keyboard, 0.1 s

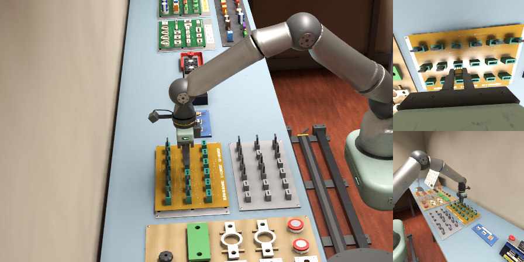R -73 1094 1587, 0 100 0, -5 0 100, 19. Base. Camera 1984, -2 53 85, 100 4 0

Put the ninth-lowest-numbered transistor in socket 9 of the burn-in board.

> f3 x19
